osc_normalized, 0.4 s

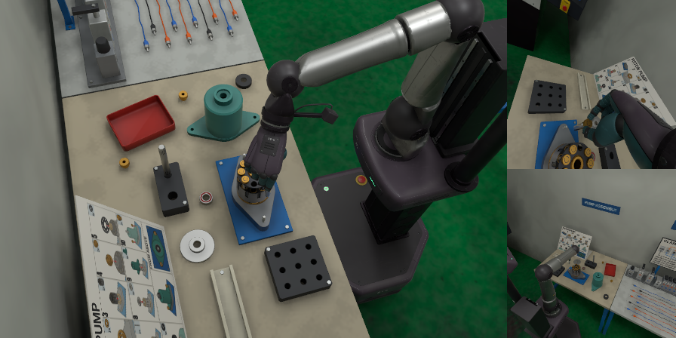R 474 116 1073, 1 1 -100, 54 84 1, 6, tips 15 32 124, 16 60 125, 7 45 63, -10 43 56, -22 41 51. Base. Camera 686 576 2022, -17 -46 -87, -96 28 4

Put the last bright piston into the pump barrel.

[0.069, -0.157, -0.088, 0.000, 0.000, 0.000, 1.00, 0.000, 0.000, 0.000, 0.000, 0.000, 0.000, 0.000, 0.000, 0.000, 0.000, 0.000, 0.000, 0.000, 0.000, 0.000, 0.000, 0.000, 0.000]
